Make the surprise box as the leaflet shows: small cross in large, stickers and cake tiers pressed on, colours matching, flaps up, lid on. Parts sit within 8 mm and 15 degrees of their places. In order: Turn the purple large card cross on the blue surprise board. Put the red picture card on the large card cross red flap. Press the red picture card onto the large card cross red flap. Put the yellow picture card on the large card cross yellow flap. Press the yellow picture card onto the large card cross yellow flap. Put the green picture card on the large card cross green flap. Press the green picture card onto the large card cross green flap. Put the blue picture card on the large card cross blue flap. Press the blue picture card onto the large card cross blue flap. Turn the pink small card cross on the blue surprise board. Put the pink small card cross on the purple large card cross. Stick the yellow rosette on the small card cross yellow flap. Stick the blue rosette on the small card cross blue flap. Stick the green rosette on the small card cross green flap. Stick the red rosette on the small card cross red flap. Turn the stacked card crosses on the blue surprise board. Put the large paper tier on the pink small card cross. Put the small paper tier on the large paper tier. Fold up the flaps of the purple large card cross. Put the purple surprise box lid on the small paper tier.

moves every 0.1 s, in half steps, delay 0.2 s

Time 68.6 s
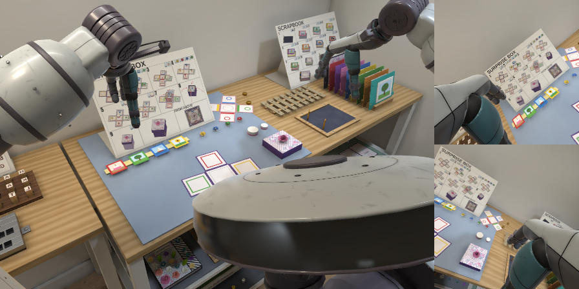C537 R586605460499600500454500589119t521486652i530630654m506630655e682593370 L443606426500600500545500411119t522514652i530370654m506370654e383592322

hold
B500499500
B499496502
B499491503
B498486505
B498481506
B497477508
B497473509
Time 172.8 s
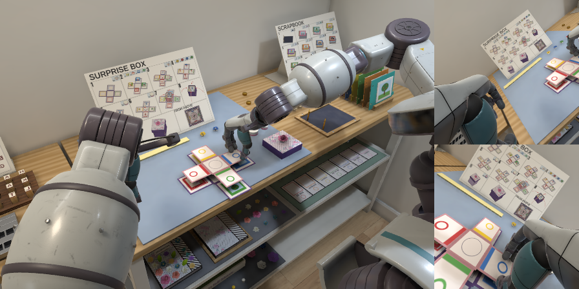C537 R517668460499600498440501580036t522528652i529580653m506589655e638585482 L451629379500600500544500410035t523480640i523404642m509446593e459610245

R506514497502498500500
R509526495504498499500
R509530495504498499500e496512503
R504520497e496504501
R500512498
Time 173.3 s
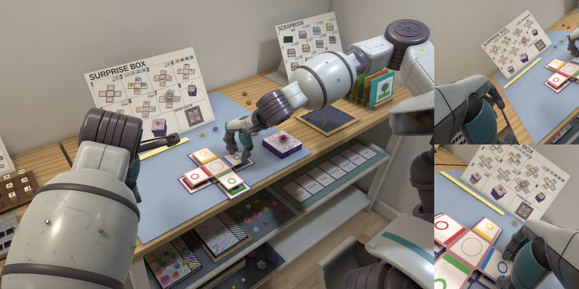C537 R518671459499600499439500580036t522528652i529580653m506589655e638586483 L451629378500600500544500410035t523480640i523404642m509446593e459610245

hold
hold
hold
Rt500510498i500502500m500494497
Rt500499500i500511502m500503499
Rt499487501i500520502m500509499
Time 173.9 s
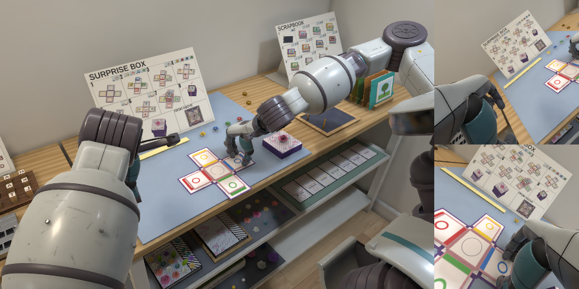C537 R519674459499600500439500579036t522528652i529580653m506589655e637587483 L451629378500600500544500410035t523480640i523404642m509446593e459610245

Rt499481501i500520502m500510500
Ri500521501m500512500
Ri500511500m500510500
Ri500504500m500506500
hold
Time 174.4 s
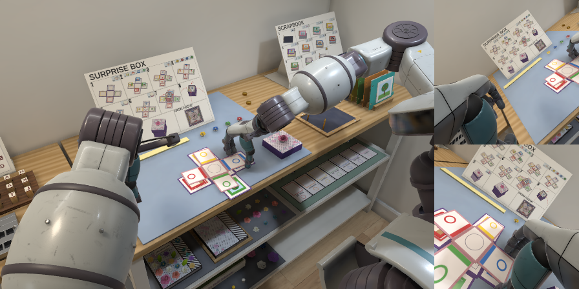C537 R519674459499600500439500579072t521512653i529605655m505602655e637587483 L451629378500600500544500410035t523480640i523404642m509446593e459610245

hold
Ri500499500
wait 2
R500502502502506502500t500505500i500498500m500496500
R498504502505510503500t500508500i500494500m500493500
Rt500510500i500491500m500490500
R498502500502504500500t500504500i500496500m500494500
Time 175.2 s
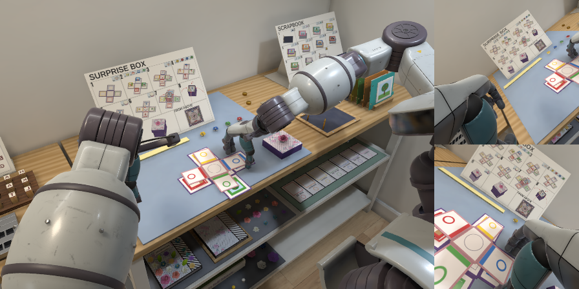C537 R519674459499600501441499581072t521512653i529605655m506604655e637587483 L451629378500600500544500410035t523480640i523404642m509446593e459610245

R500500500500502500500t500503500i500496500m500495500
Rt500503500i500496500
Rt500502500i500497499m500498499
Rt501506499i500495499m500497499
Rt501509499i500494499m500497499
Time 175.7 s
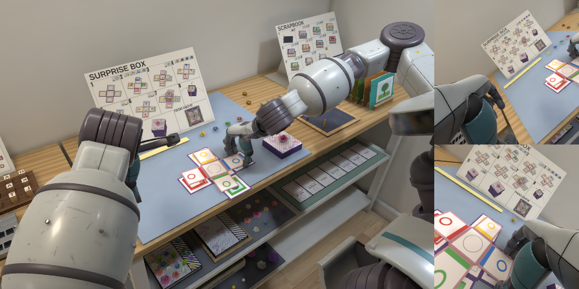C537 R518674459498600502444497582057t521519653i529597655m506595655e636587483 L451629378500600500544500410035t523480640i523404642m509446593e459610245

Rt500501500i500500501m500501500
Rt500497501
Rt499495501
R500502500t499495501
Rt500498500
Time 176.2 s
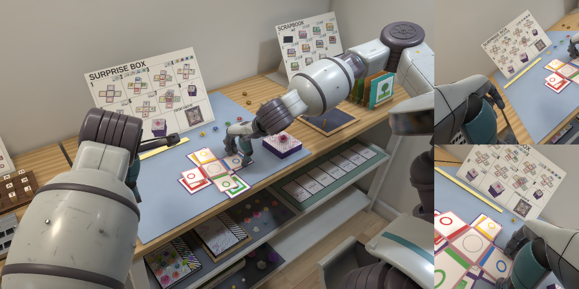C537 R518674459498600502444497582051t522523653i529594655m506594654e636587483 L451629378500600500544500410035t523480640i523404642m509446593e459610245

hold
R500500500500502500500t500505500i500495500m500497501
R500500500498508498500i500494500m500496501
R498500500498510498500t500505500m500495500
R498500500t500501499i500497499m500499499
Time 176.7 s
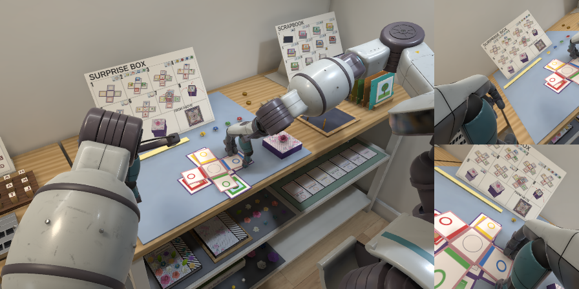C537 R518674459498600502444498583050t521523653i529592655m506593655e635587483 L451629378500600500544500410035t523480640i523404642m509446593e459610245

Rt501504499i500496499m500499499
Rt501508499i500495499m500499499
hold
Rt501508499i500495499m500499500
Rt501507499
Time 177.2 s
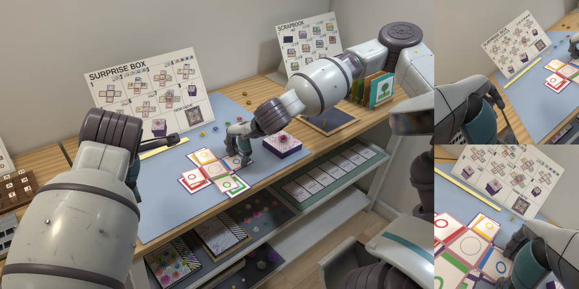C537 R518674459499600501448499585043t521526653i529588655m506591654e634587482 L451629378500600500544500410035t523480640i523404642m509446593e459610245

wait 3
R500498502500498500500
R500496502500496500500
R499496504500492500500
R499498506500490500500
R499500506500490500500e512494500
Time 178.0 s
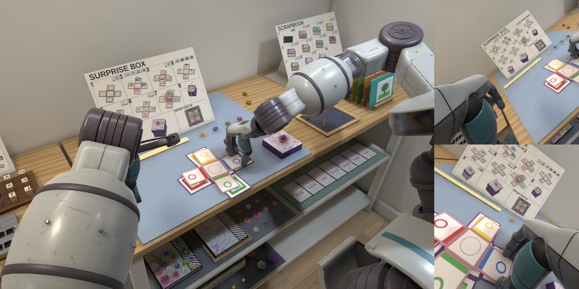C537 R518674459499600501446499584043t521526653i530588655m506591654e635587482 L451629378500600500544500410035t523480640i523404642m509446593e459610245

R501500506500490500500
R501500506500488500500
R501502506500488500500
R499502506500490500500
R499504504
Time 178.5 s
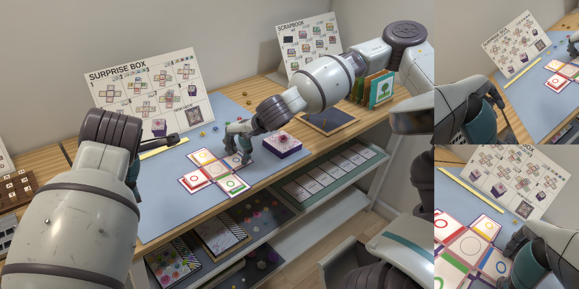C537 R518673461499600501439499579043t521526653i530588655m506591654e637587483 L451629378500600500544500410035t523480640i523404642m509446593e459610245

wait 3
Rt501506499i500496499
R500502500t501502500i500500499m500501500
Rt501497500i500504500m500503500
Rt500495500i500506500
hold
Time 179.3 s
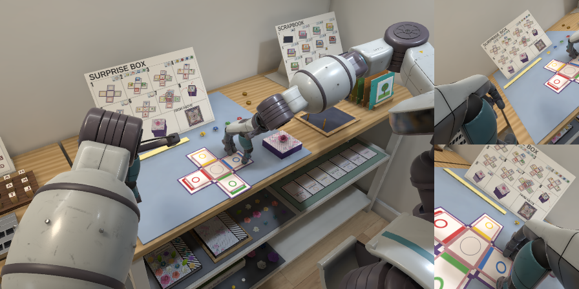C537 R518674461499600501435499576043t521526653i530588654m506591654e639587483 L451629378500600500544500410035t523480640i523404642m509446593e459610245

Rt500495500
hold
hold
hold
Rt501498501
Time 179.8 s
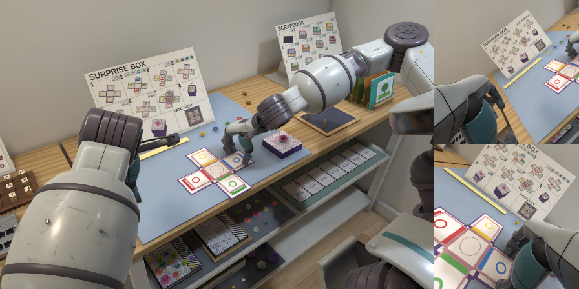C537 R518674462499600501435499576052t521522653i530594654m506594654e639587483 L451629378500600500544500410035t523480640i523404642m509446593e459610245

hold
hold
R500484498
R498464500500498500500
R486442516500490500500t500501500e511470492
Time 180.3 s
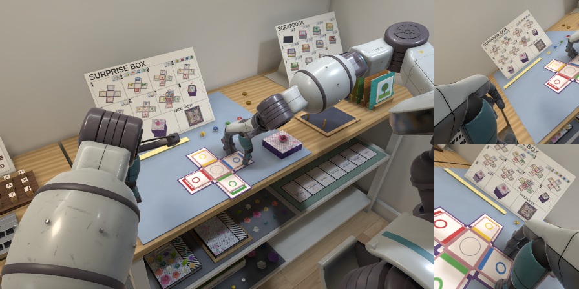C537 R518674461499600501435499576053t522521654i530594654m506594654e639587483 L451629378500600500544500410035t523480640i523404642m509446593e459610245

R469436537500482500500e509472493
R447448558500472498500e501482496
R437470569498466498500e486506500
R439486567498468498500e484512502
R451492553500474500500e484512502
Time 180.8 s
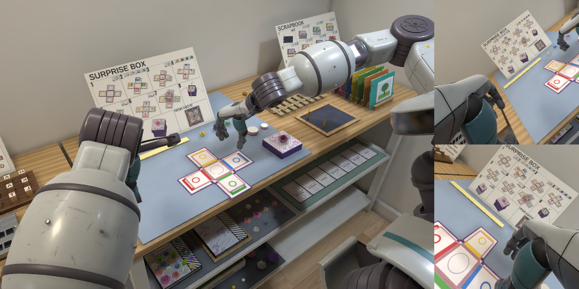C537 R510661469500600500425500566053t522521654i530594654m506594654e640582482 L451629378500600500544500410035t523480640i523404642m509446593e459610245

R472494530500484502500e490508501
hold
hold
hold
hold
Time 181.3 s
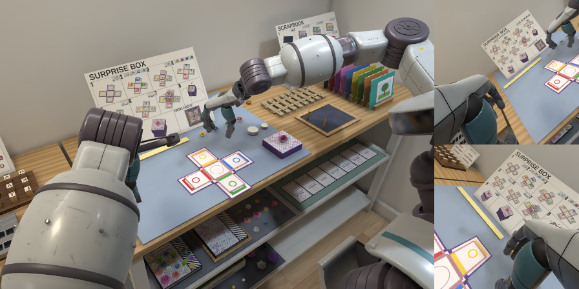C537 R502659478500600500415501553053t522521654i530594654m506594654e637584482 L451629378500600500544500410035t523480640i523404642m509446593e459610245

Ri500502501
Rt499492501i498510502m500489496
Rt499480501i495523501m501473476
Rt500474500i493525499m502464453
Rt501474497i494523496m503474447
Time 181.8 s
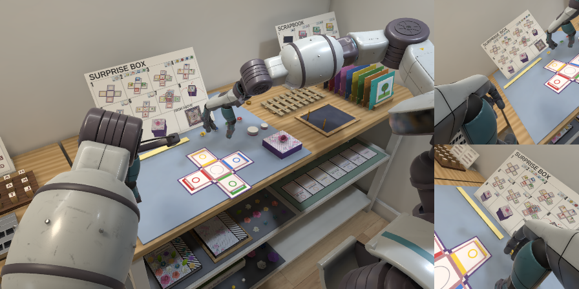C537 R502660478500600500415500553057t521517654i529601656m506587652e637584482 L451629378500600500544500410035t523480640i523404642m509446593e459610245

Rt501483497i497513497m502488469
Rt500491498i499507498m501497489
Rm500500495
Rm500500495
hold
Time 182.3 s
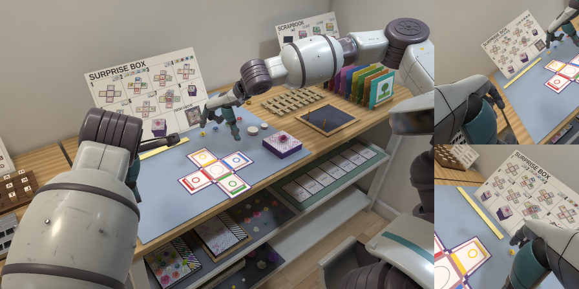C537 R502660478500600500415500553085t522486652i522629653m509554598e637584482 L451629378500600500544500410035t523480640i523404642m509446593e459610245

hold
R485506520500494500500t500502501i500490502
R469514541502488500500t500506501i500487502
R454522563500480502500t500509501i500485501e472528504
R447528570500476502500t500511501i500488500e464532503
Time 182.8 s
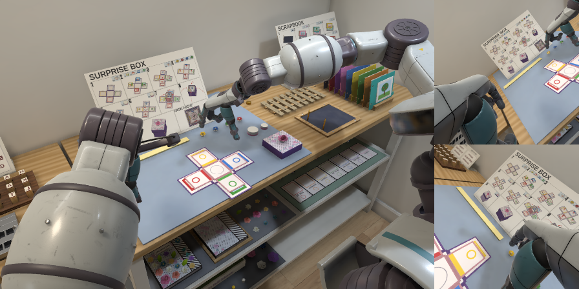C537 R500660481500600500414500551081t522487652i522624654m509554593e636585482 L451629378500600500544500410035t523480640i523404642m509446593e459610245

R446534574500476502500t500511501i500489500
R451542565502480502500t500507499i500490496
R466548545500486502500t499504499i500489491
R483546523t499506499i501490485
R497532506t500508500i503491485
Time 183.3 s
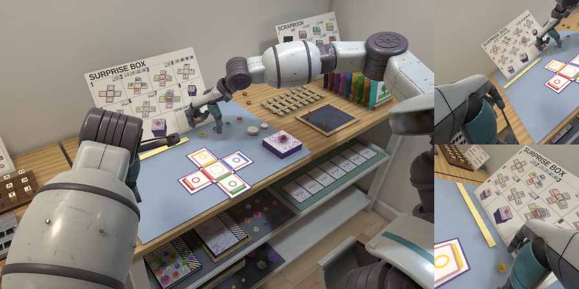C537 R488668497499600500406499535056t522502654i522603652m509554593e626595483 L451629378500600500544500410035t523480640i523404642m509446593e459610245

R500512500502500502500t501509498i503491490
Rt501509492i502491495
Rt502511484i500497499
Rt502511482i500497500
Rt501510487i500497500
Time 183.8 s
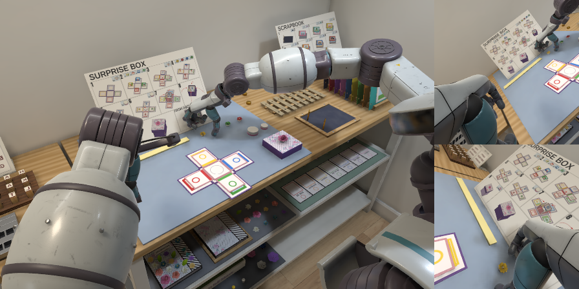C537 R486673499499600500406499533038t522513651i525588635m509554593e624600483 L451629378500600500544500410035t523480640i523404642m509446593e459610245

Rt500510494i500497500
Rt500499502
Rt501502501i501495498m500500497
Rt500497499i500500501m500501500
Rt500503498i500501501m500500501
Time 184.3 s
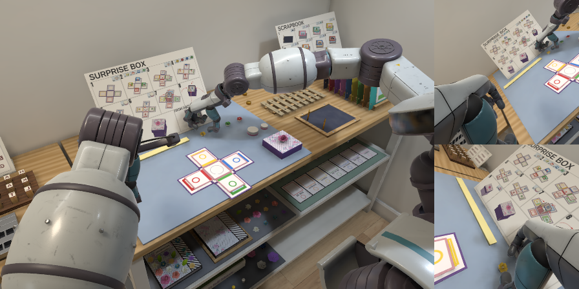C537 R486673499499600501406499533022t524527635i525584635m509554593e624600483 L451629378500600500544500410035t523480640i523404642m509446593e459610245

Rt500505499
Rt500506498i500496498m500500499
Rt500501500i500500499m500501500
Rt500500499m500501500
Rt500500501m500500501
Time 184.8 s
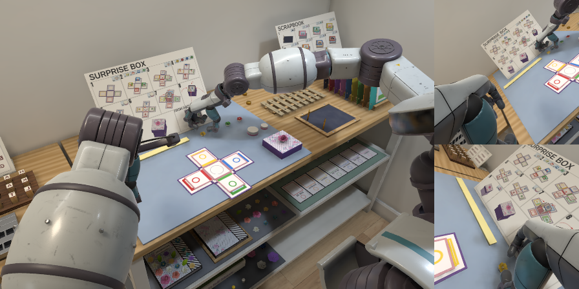C537 R486673499499600501406499533016t524532633i526582635m509554592e624600483 L451629378500600500544500410035t523480640i523404642m509446593e459610245

Ri500501501
R500508500e502500500
R500522500e498506500
R500534500e498510500
R498532500
R500522500
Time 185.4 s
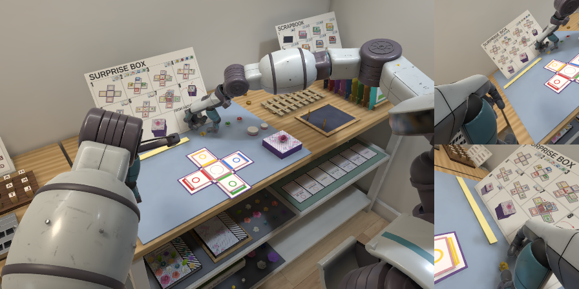C537 R486675499499600501406499533017t524532634i526584635m509555593e624600483 L451629378500600500544500410035t523480640i523404642m509446593e459610245

hold
R502504500
hold
hold
R500498500t500503499i500497500
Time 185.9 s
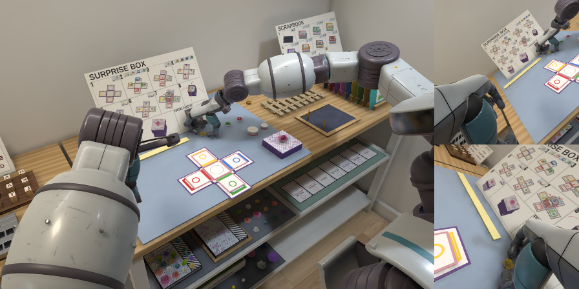C537 R486679499498600501406498533017t524532634i526584635m509555593e624602483 L451629378500600500544500410035t523480640i523404642m509446593e459610245

R500494500t500505499i500495500
R500494500t500505500
Ri501495500
Ri501495500
Rt500501500i501495500
Rt500497500i500495500
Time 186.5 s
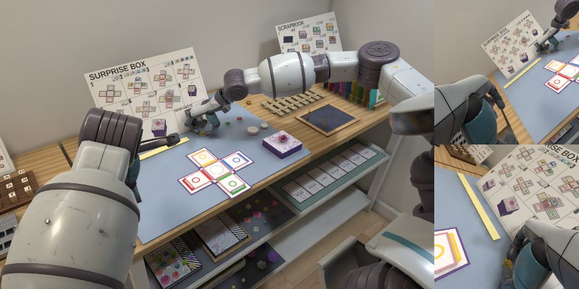C537 R486679499499600501406499533009t524537633i526578635m509555593e624602483 L451629378500600500544500410035t523480640i523404642m509446593e459610245

Ri500498500
Rt500501499i500499499m500500499
Rt500504498i500498498m500499496
Rt500504499
Rt500503499i500497499m500500496
Rm500500496
Rm500500496
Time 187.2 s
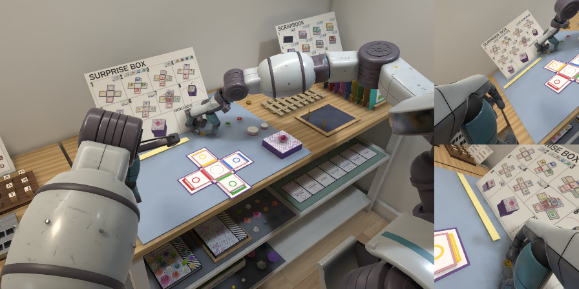C537 R486679499499600501406499533006t524538632i527574634m509554590e624602483 L451629378500600500544500410035t523480640i523404642m509446593e459610245

Rt500502500i500497499m500500496
Rm500500496
Rm500500496
R500492502t500503500i501496499m500501497
R500474502
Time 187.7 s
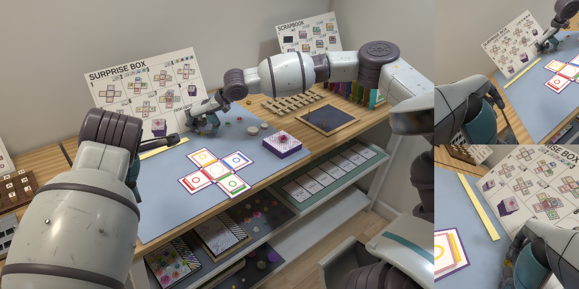C537 R486678499499600501406499533005t524539632i527574635m509554584e624601483 L451629378500600500544500410035t523480640i523404642m509446593e459610245

R500454488e506472497
R501442464t500502499i500498499e507458495
R501448435m500500502
R501470407m500500503
R501492389e495478495
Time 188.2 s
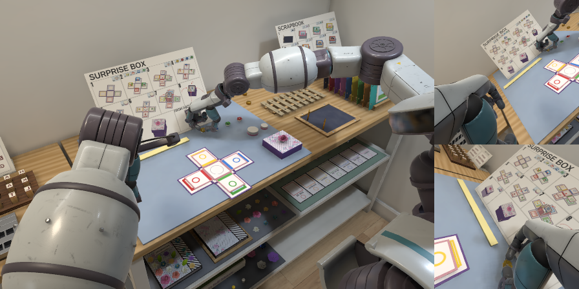C537 R486671496498600501406498533005t524539633i527573635m509555581e625597483 L451629379500600500544500410035t523480640i523404642m509446593e459609245

R502500383m500500502e489478493
R500508399e487482494
R500526429i500497499e488500498
R503534461t501503499m500500499e490508499
R502524486t501504499i501496499m500500498
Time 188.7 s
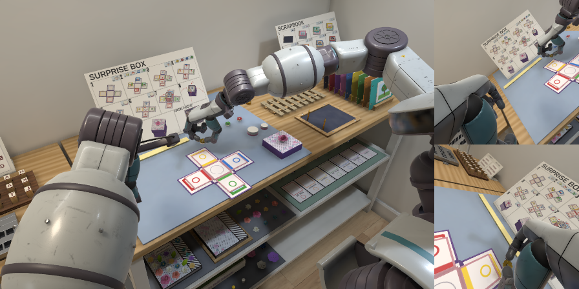C537 R487667470498600501406498533005t524539633i527573635m509555584e624590482 L451629379500600500544500410035t523480640i523404642m509446593e459609245

Rt500503499i500497499
Rm500499500
Rm500500501
R500502500m500500502
R500516500
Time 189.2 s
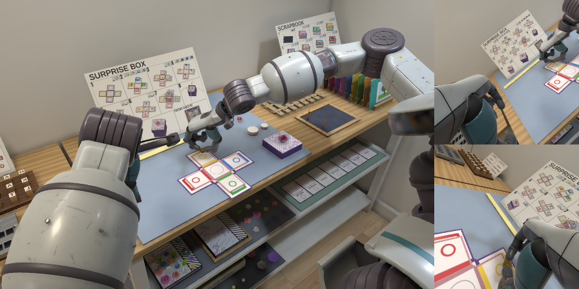C537 R487672466499600501406499533005t524539633i527573636m509555583e622591481 L451629379500600500544500410035t523480640i523404642m509446593e458610245

R500530500
R500536498
R500528500500500502500
R500516500
hold
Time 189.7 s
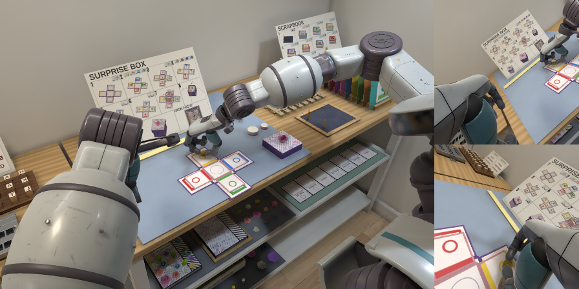C537 R487677465499600500406499533005t524539633i527573636m509555585e622594482 L451629379500600500544500410035t523480640i523404642m509446593e459610245

hold
hold
Rm500500499
R500510500t501503499i501496498m500500498
Rt501504499
Rm500500498
Rm500500498
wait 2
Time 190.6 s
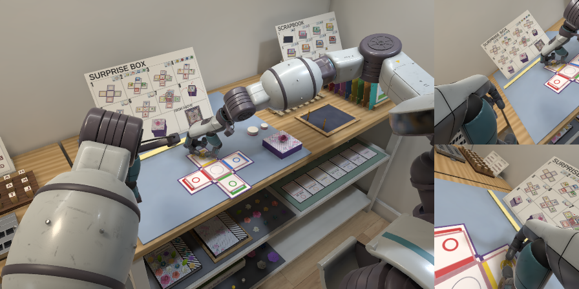C537 R487678465498600501406498533005t524539632i527573635m509555582e622596482 L451629378500600500544500410035t523480640i523404642m509446593e459610245

R500502500
hold
hold
hold
R500500500
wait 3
R500502500t500502500i500497499
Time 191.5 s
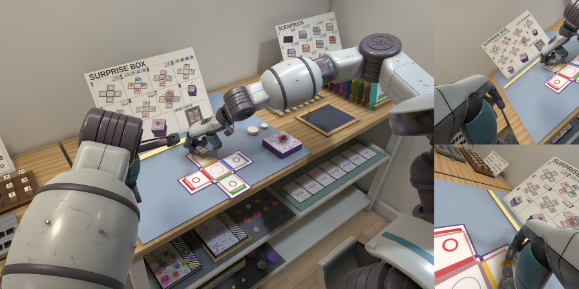C537 R487677465498600501406498533005t524539633i527573635m509555581e622596482 L451629378500600500544500410035t523480640i523404642m509446593e459610245

R500506500t500501500i500499500
R502508500t500499500i500501500
R502510500
Rt500498500i500501500
Rt500498500i500501500
Rt500496501i499504501
Rt500492500i498510500m500499504
Rt500490502i498514500m500500507
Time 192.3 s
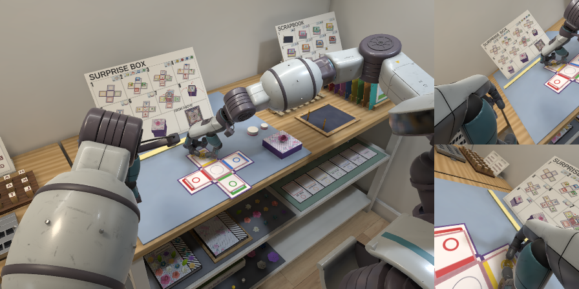C537 R487678465498600501406498533008t524537633i527575635m509555581e622596482 L451629378500600500544500410035t523480640i523404642m509446593e459610245

Rt500493501i498513500m500500508
Rt500498500i499509500m500500507
Rt500502499i500501500m500500505
Ri500497500
Rt501507498i501491498m500500498
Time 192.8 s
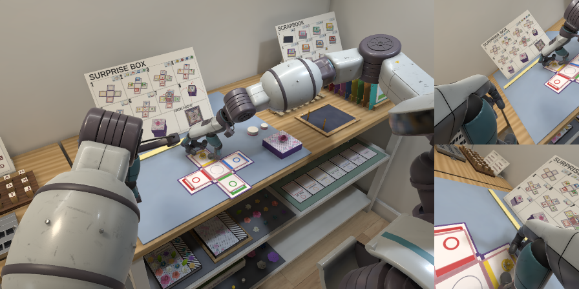C537 R487679465498600501406498533024t524528633i525591635m509554591e622596482 L451629378500600500544500410035t523480640i523404642m509446593e459610245

Rt501511497i502488496m500499496
Rt501512497i502488496
Ri501493498m500500496
Rt499492503i498507504m500501504
Rt499489504i498510505
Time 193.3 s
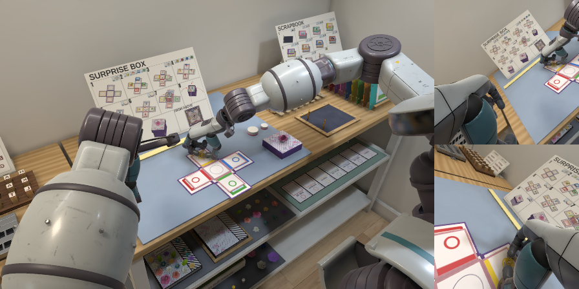C537 R487679465498600501406498533005t525540630i527577631m509553588e622596482 L451629378500600500544500410035t523480640i523404642m509446593e459610245

Rt499489503i498511504
Rt500496501i500504501
Ri500501501
R500486500i500499500
R500462500t500505498i500495498m500500498
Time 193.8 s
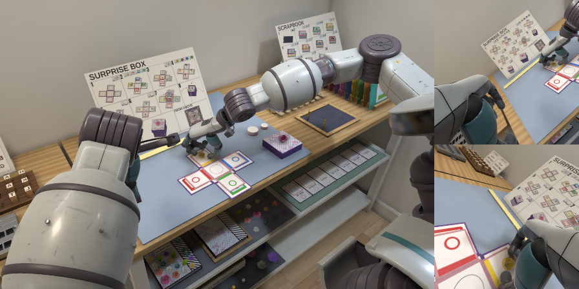C537 R487678465498600501406498533021t524530634i525587635m509554593e622596482 L451629378500600500544500410035t523480640i523404642m509446593e459610245

R504444518t500508497i501492497m500499496e514470496 Le500500500
R512442545t501509497i502492497e524470499
R521456576t500498501i500502501m500500502e535484503
R528478597t500496502e537502507
R529496609e540512509
